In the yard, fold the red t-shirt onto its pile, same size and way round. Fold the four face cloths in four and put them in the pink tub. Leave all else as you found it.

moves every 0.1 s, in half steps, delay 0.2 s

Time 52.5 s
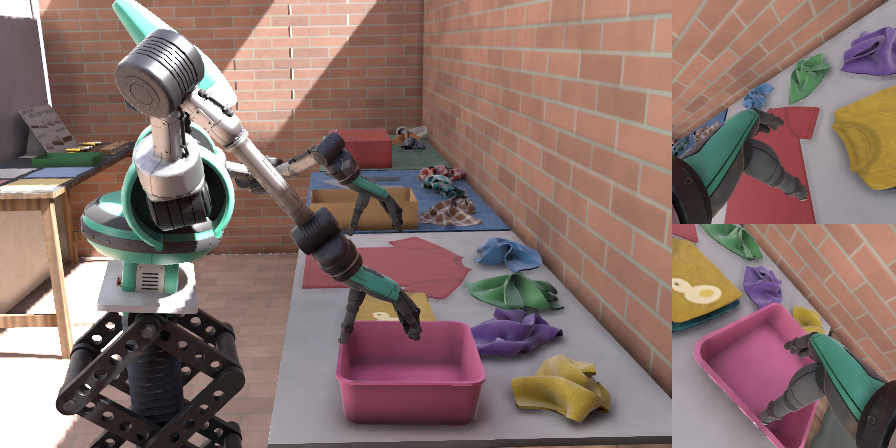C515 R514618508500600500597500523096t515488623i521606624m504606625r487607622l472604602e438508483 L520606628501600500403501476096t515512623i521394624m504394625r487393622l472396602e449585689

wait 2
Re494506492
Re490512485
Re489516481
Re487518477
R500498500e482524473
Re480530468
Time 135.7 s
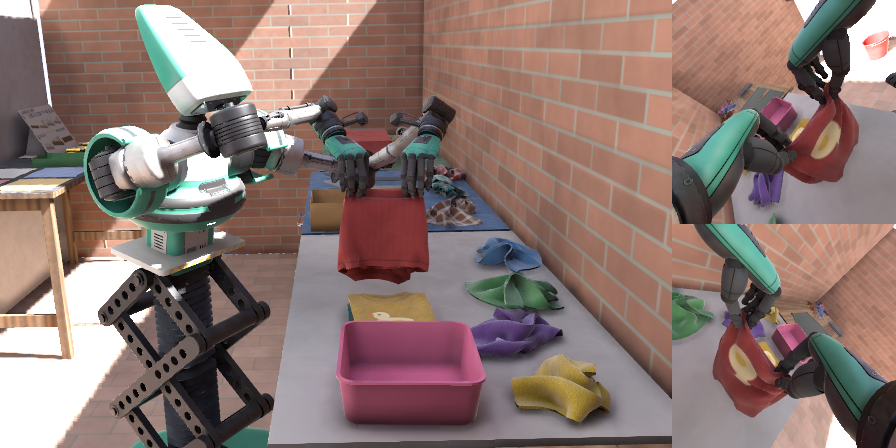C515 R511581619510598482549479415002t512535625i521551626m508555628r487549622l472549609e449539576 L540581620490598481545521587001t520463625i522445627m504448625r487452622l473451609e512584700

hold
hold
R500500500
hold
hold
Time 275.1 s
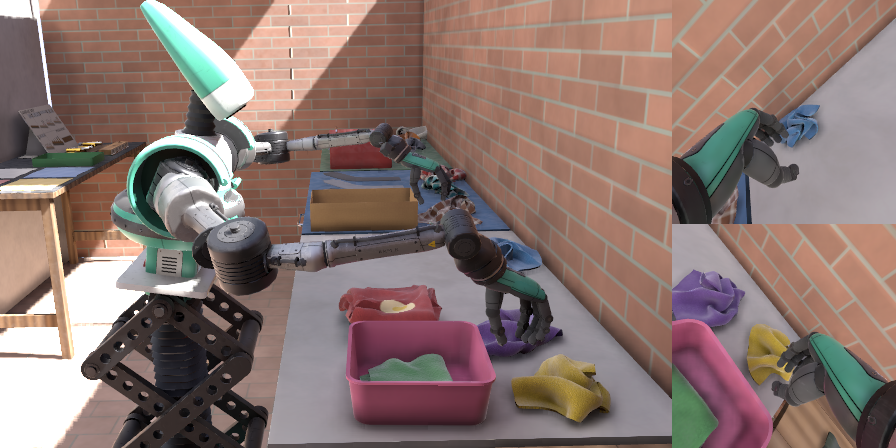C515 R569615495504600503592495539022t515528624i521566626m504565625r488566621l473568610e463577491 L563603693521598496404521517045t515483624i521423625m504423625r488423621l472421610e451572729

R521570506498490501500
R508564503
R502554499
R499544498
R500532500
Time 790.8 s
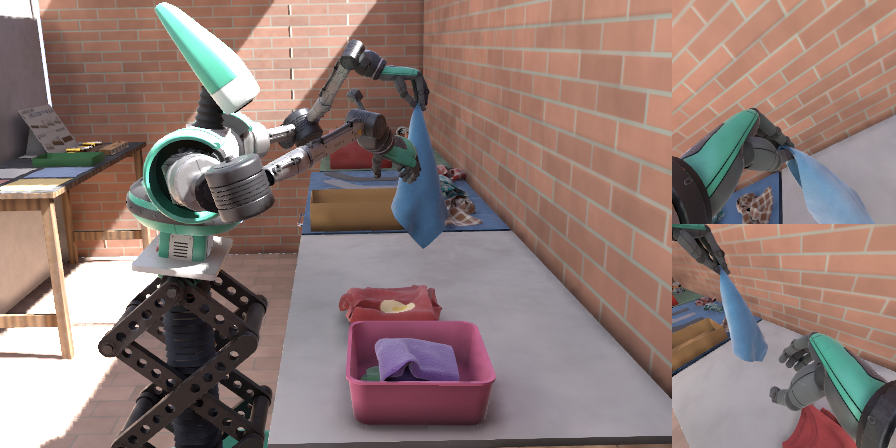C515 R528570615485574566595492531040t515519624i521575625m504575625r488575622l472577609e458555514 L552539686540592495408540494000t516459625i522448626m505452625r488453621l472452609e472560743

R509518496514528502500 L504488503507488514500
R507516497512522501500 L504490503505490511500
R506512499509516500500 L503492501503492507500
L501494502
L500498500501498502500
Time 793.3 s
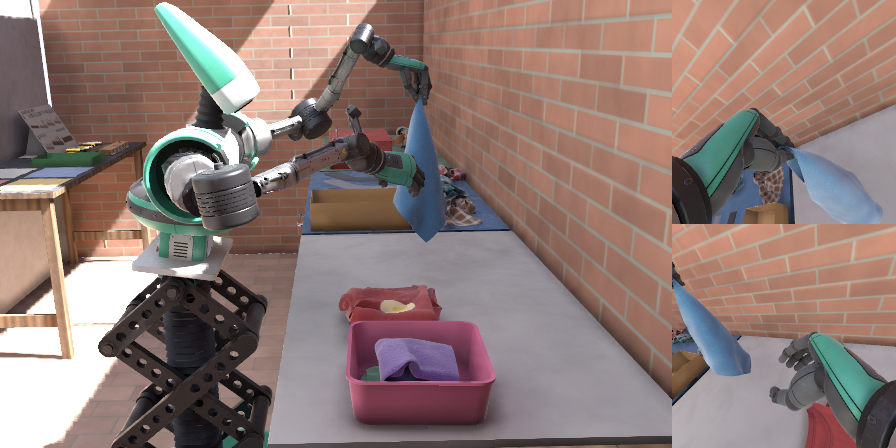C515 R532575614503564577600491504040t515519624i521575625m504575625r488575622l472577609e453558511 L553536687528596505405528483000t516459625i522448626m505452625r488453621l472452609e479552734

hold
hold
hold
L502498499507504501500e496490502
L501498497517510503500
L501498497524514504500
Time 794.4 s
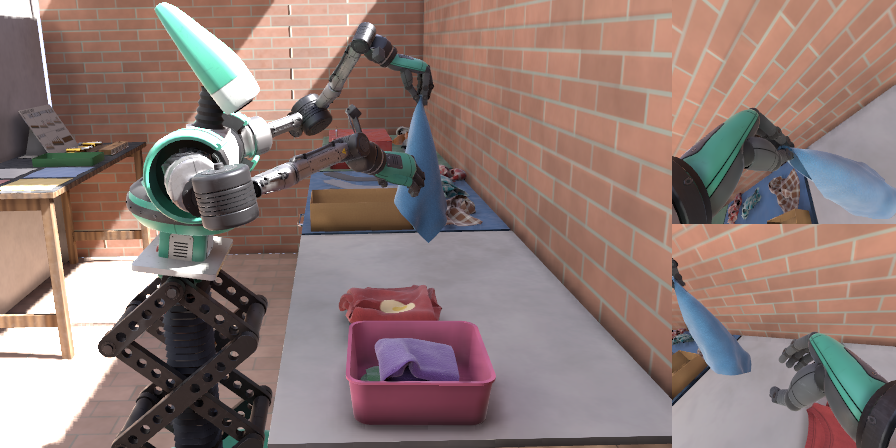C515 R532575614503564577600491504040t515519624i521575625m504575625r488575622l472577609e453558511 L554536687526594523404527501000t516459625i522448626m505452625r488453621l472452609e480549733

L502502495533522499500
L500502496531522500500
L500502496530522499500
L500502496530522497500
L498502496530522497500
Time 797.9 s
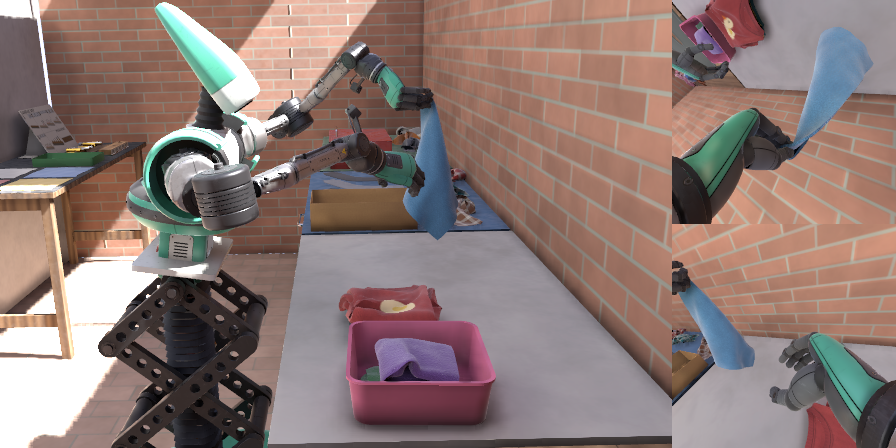C515 R532575614503564577600491504040t515519624i521575625m504575625r488575622l472577609e453558511 L556536685598517511505429570000t517457624i522447627m505451625r488453621l472452609e465552747

L498498501514510497500
hold
hold
L500500500
L500500500502500499500
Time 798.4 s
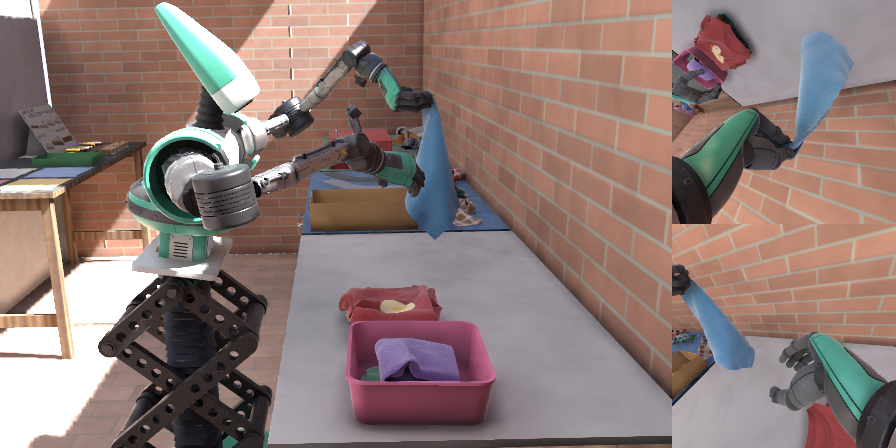C515 R532575614503564577600491504040t515519624i521575625m504575625r488575622l472577609e453558511 L556536685599514502510418557000t518456624i522447627m505451625r488453621l472452609e466552747

hold
hold
hold
hold
hold
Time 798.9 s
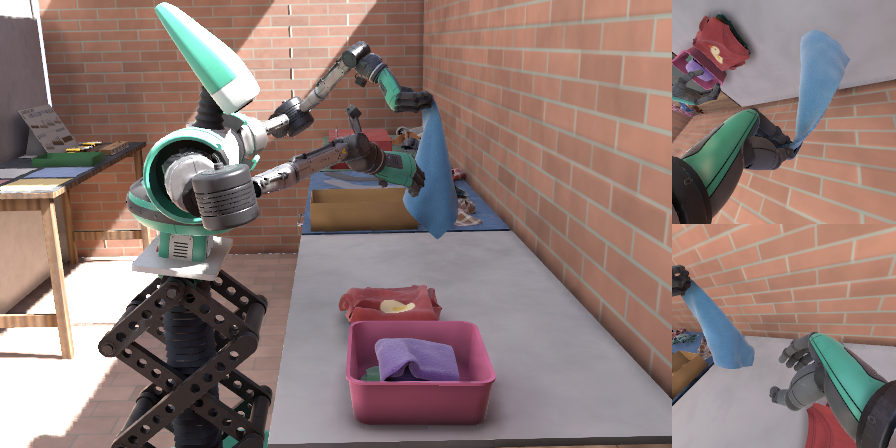C515 R532575614503564577600491504040t515519624i521575625m504575625r488575622l472577609e453558511 L556536685599513503510418556000t518456624i522447627m505451625r488453621l472452609e466552747

hold
hold
hold
hold
hold
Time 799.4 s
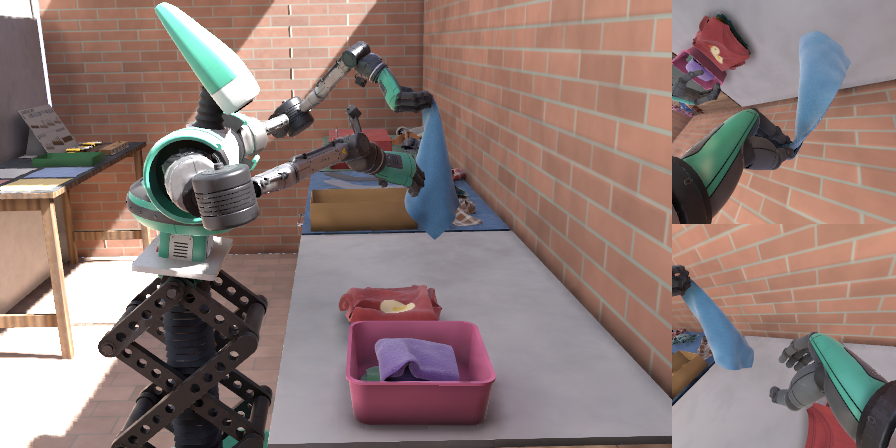C515 R532575614503564577600491504040t515519624i521575625m504575625r488575622l472577609e453558511 L556536685599513503509418556000t518456624i522447627m505451625r488453621l472452609e466552747

hold
hold
hold
hold
hold
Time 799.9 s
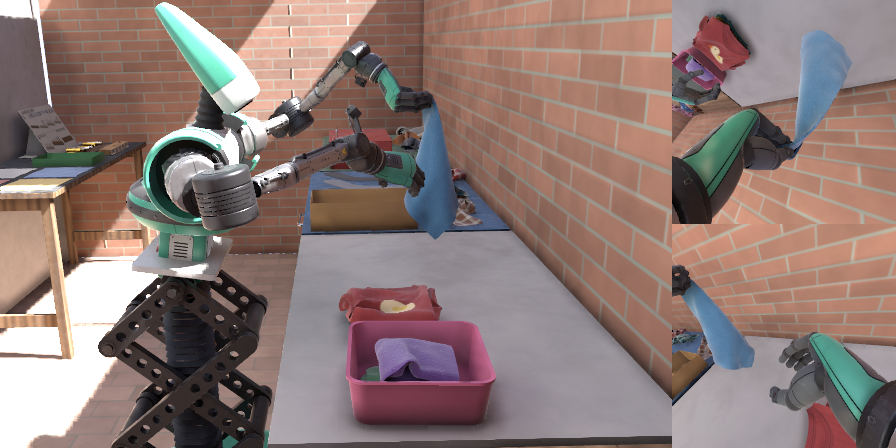C515 R532575614503564577600491504040t515519624i521575625m504575625r488575622l472577609e453558511 L556536685599513503509418556000t518456624i522447627m505451625r488453621l472452609e466552747

hold
hold
hold
hold
hold
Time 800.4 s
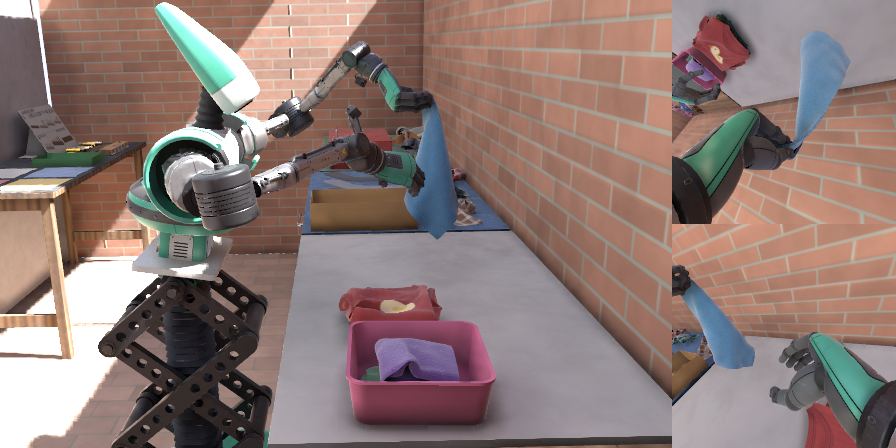C515 R532575614503564577600491504040t515519624i521575625m504575625r488575622l472577609e453558511 L556536685599513503509418556000t518456624i522447627m505451625r488453621l472452609e466552747

hold
hold
hold
hold
hold
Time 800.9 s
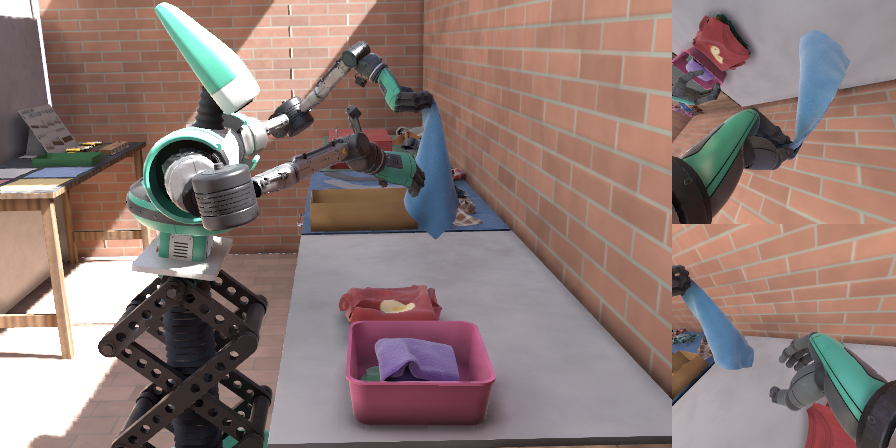C515 R532575614503564577600491504040t515519624i521575625m504575625r488575622l472577609e453558511 L556536685599513503509418556000t518456624i522447627m505451625r488453621l472452609e466552747

hold
hold
hold
hold
hold
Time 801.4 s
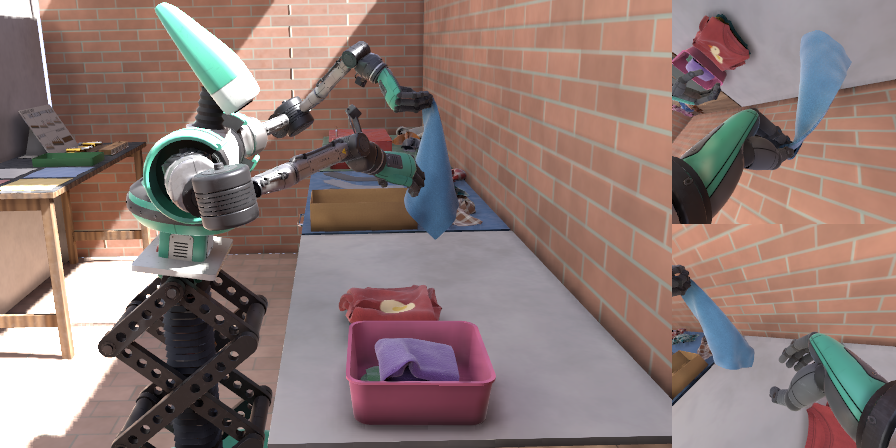C515 R532575614503564577600491504040t515519624i521575625m504575625r488575622l472577609e453558511 L556536685599513503509418556000t518456624i522447627m505451625r488453621l472452609e466552747

hold
L499504498496504495500
L500508496492510488500
L500514496488514484500
L500516496486514480500
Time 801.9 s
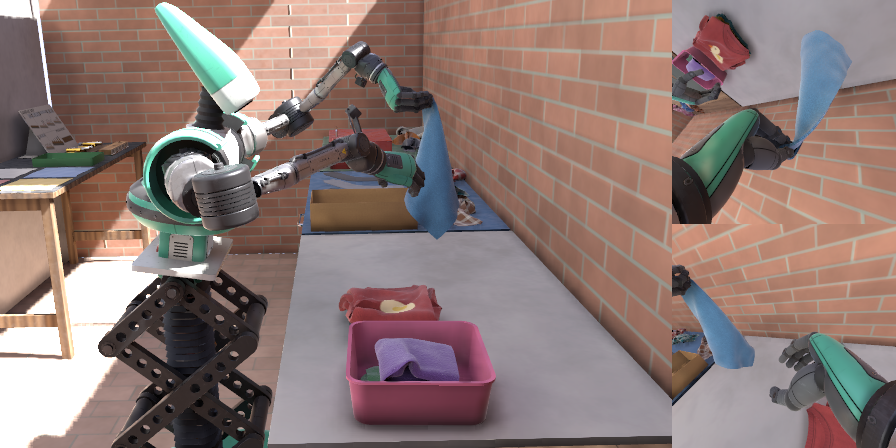C515 R532575614503564577600491504040t515519624i521575625m504575625r488575622l472577609e453558511 L556536685599512502509418557000t518456624i522447627m505451625r488453621l472452609e465552747

L499518494484516477500
L500518491483518475500
L500520491483520475500
L500520491483520475500
L500518491483518475500
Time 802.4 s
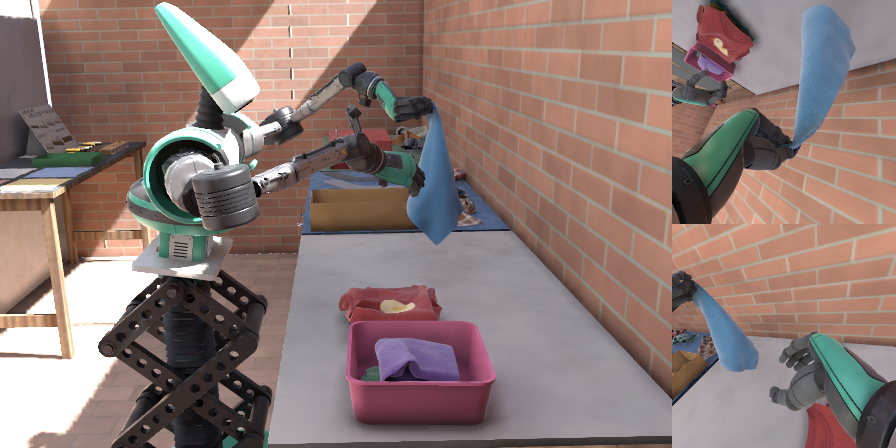C515 R532575614503564577600491504040t515519624i521575625m504575625r488575622l472577609e453558511 L557540682599493488503425566000t517456624i522446627m505451625r488453621l472452609e456560754

L500516491484516477500
L500516491486514480500
L499514494488512484500
L500510496491510486500
L501506497492508488500
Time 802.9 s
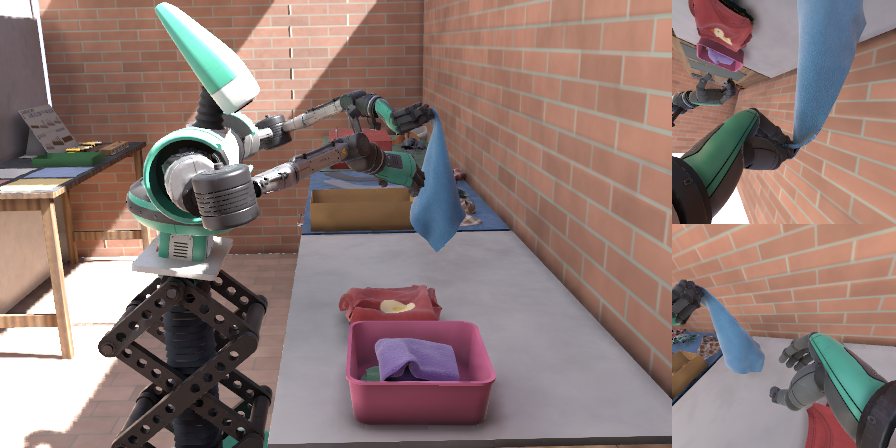C515 R532575614503564577600491504040t515519624i521575625m504575625r488575622l472577609e453558511 L557544680593471476499435576000t517456624i523446627m505451625r488453621l472452609e448565757

hold
hold
hold
hold
hold
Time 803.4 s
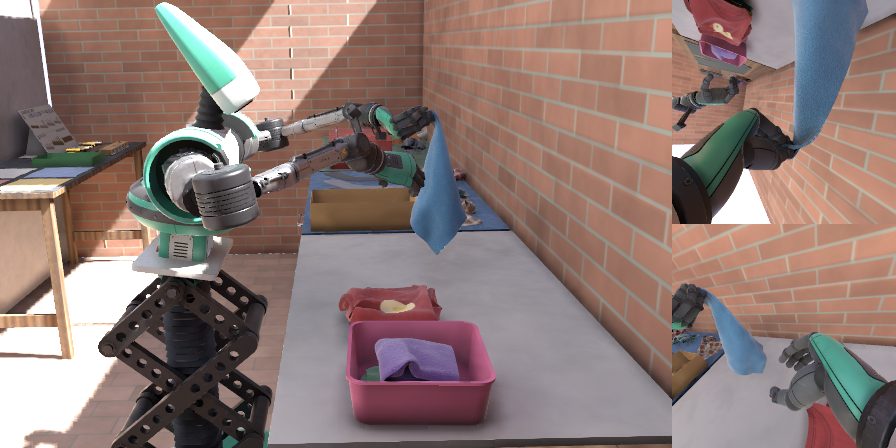C515 R532575614503564577600491504040t515519624i521575625m504575625r488575622l472577609e453558511 L557545679589462473499440580000t517456624i523446627m505451625r488453621l472452609e447567758

hold
L499500498
hold
hold
hold
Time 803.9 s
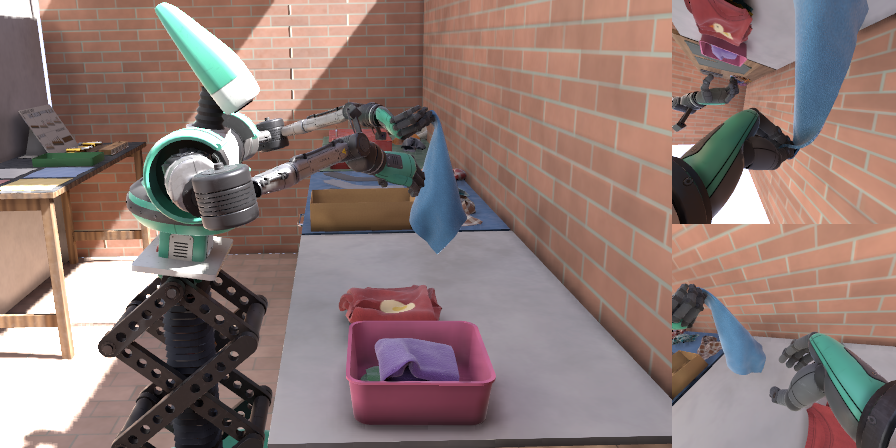C515 R532575614503564577600491504040t515519624i521575625m504575625r488575622l472577609e453558511 L557545679589463473499440580000t517456624i523446627m505451625r488453621l472452609e447567758

hold
hold
hold
hold
hold
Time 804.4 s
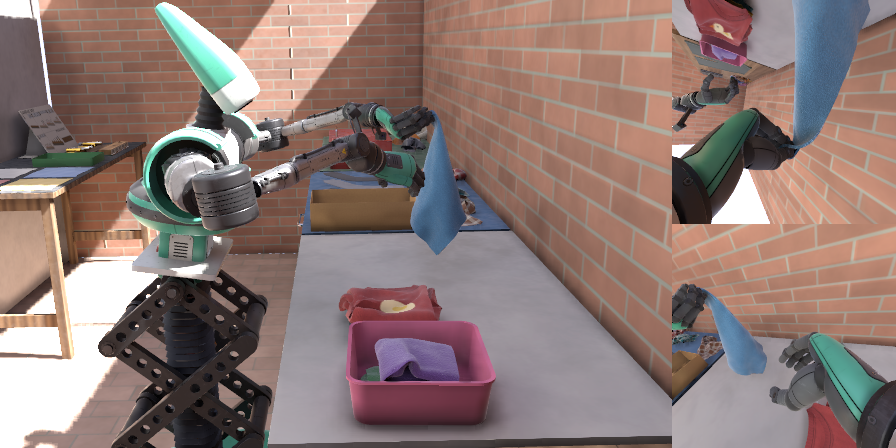C515 R532575614503564577600491504040t515519624i521575625m504575625r488575622l472577609e453558511 L556545679589463473499440580000t517456624i523446627m505451625r488453621l472452609e447567758

hold
hold
hold
hold
hold
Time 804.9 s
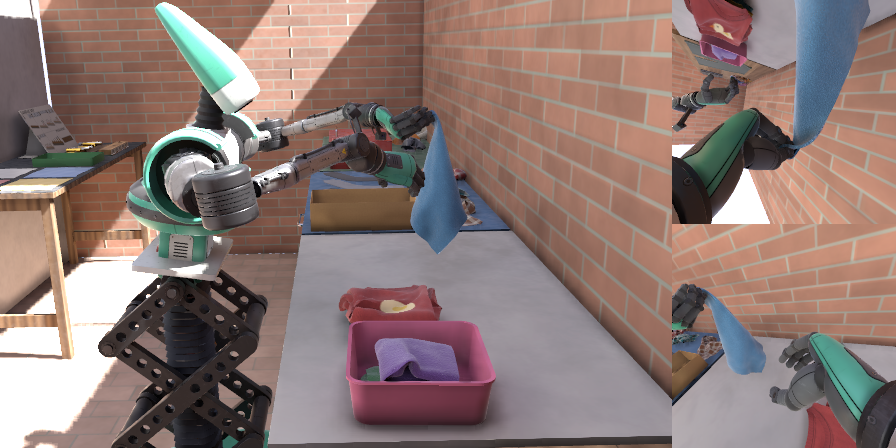C515 R532575614503564577600491504040t515519624i521575625m504575625r488575622l472577609e453558511 L556545679589463473499439580000t517456624i523446627m505451625r488453621l472452609e447567758

hold
hold
hold
hold
hold
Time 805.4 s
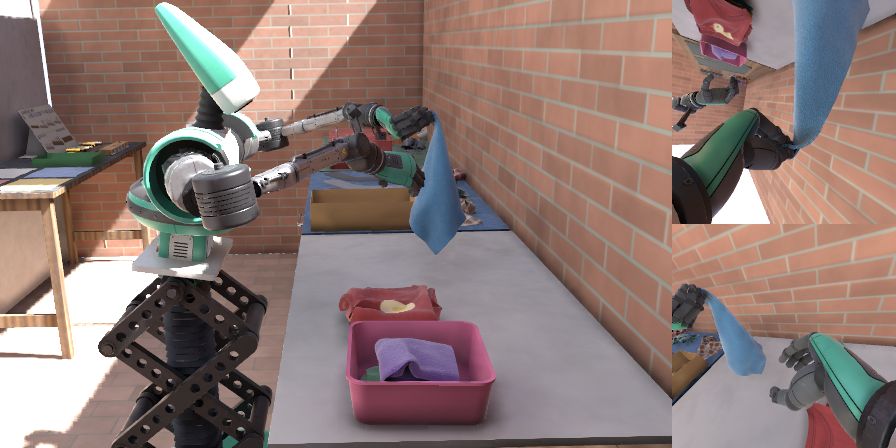C515 R532575614503564577600491504040t515519624i521575625m504575625r488575622l472577609e453558511 L556545679589463473499439580000t517456624i523446627m505451625r488453621l472452609e447567758

hold
L500500500
L501500502
L502498504499498498500
L503498505499496498500
L505498506501494497500
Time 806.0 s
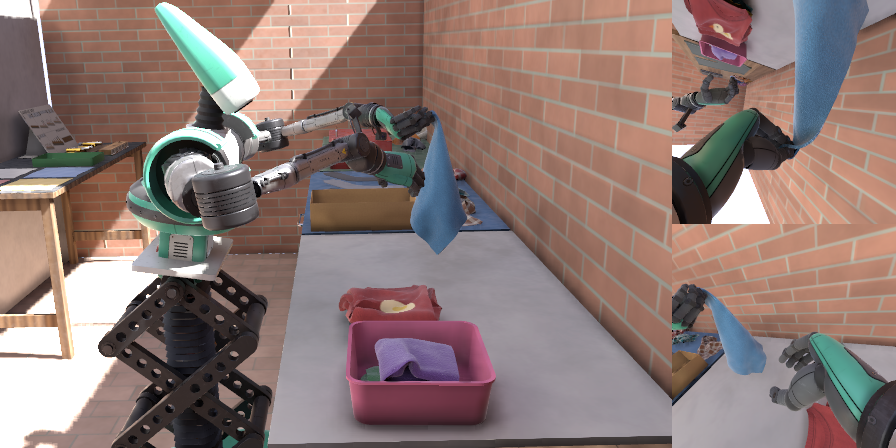C515 R532575614503564577600491504040t515519624i521575625m504575625r488575622l472577609e453558511 L557545679589463473499439580000t517456624i523446627m505451625r488453621l472452609e447567758

L506496508502494499500
L507494510500494500500
L508494512499492498500
L509494514501490497500
L510490515503490496500
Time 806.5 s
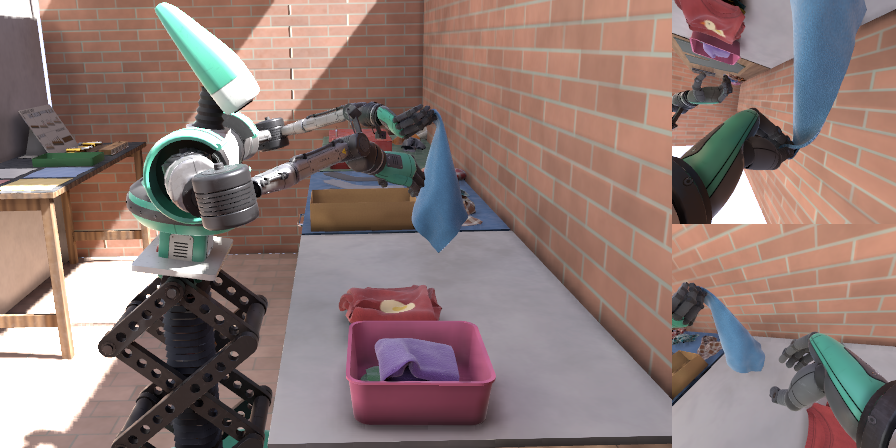C515 R532575614503564577600491504040t515519624i521575625m504575625r488575622l472577609e453558511 L558545681590462477494439579000t517456624i523446627m505451625r488453621l472452609e447566758

L510486520502488495500e498490501
L509482518502488495500e498482501
L506482513e496480502
L502486508501496497500e495484503
L501490506501496497500e495484503
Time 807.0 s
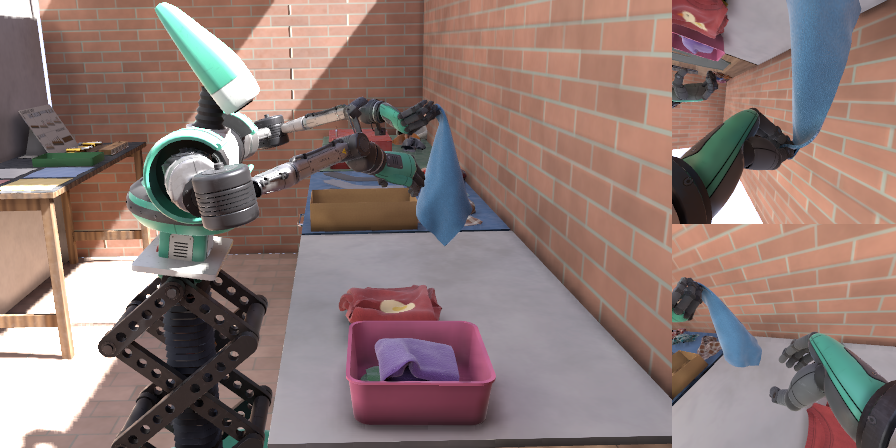C515 R532575614503564577600491504040t515519624i521575625m504575625r488575622l472577609e453558511 L561541686590459485484438577000t517456624i523446627m505451625r488453621l472452609e447564758

L500492504e495480503
L502488504501498497500e495478503
L499490503501500497500e497480499
Re499496498 L498492501e494478501
L498492501501500497500e494478501
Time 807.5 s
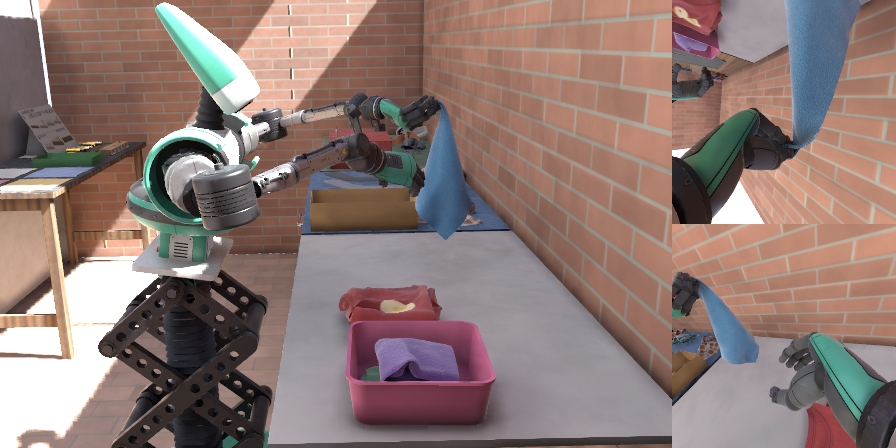C515 R532575614503564577600491504040t515519624i521575625m504575625r488575622l472577609e453558511 L561539687589457487482438576000t517456624i523446627m505451625r488453621l472452609e446559758

Re502496499 L498492501503500496500e495476498
L499492498e493476499
L497494499502502499500e492474497
L498494496e490468498
L496494497501502497500e490470498
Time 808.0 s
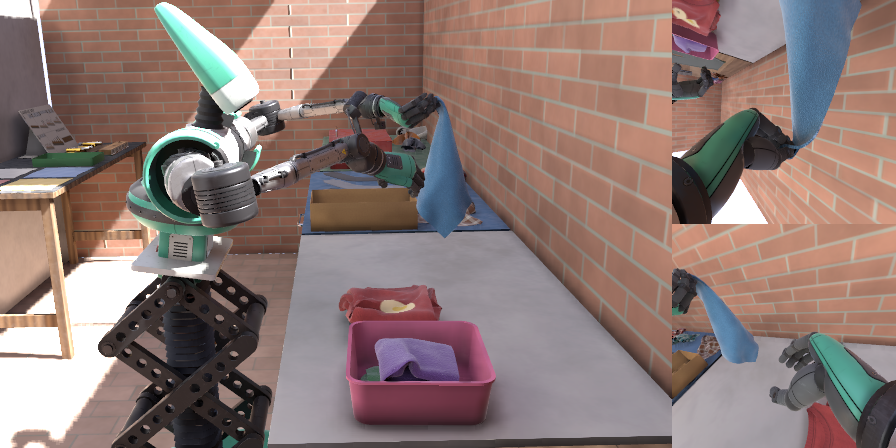C515 R532575614503564577600491504040t515519624i521575625m504575625r488575622l472577609e453557511 L561537687589456486481437576000t517456624i523446627m505451625r488453621l472452609e445554758

L496494495501502497500e493466495
Le490462494
L496496497502504499500
L496496497
L496494497501504497500
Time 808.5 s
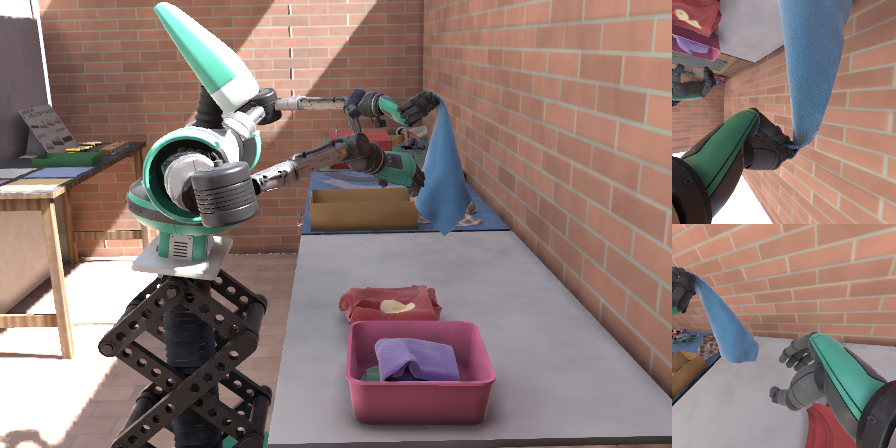C515 R532575614503564577600491504040t515519624i521575625m504575625r488575622l472577609e453557511 L560536686588455483482437575000t517456624i523446627m505451625r488453621l472452609e443545757

L496500495501504497500e499496498
L495498494501504497500e500502500
L497500493501504497500e502510504
L497500493501504497500e502510504
L495500494501506497500e502512504
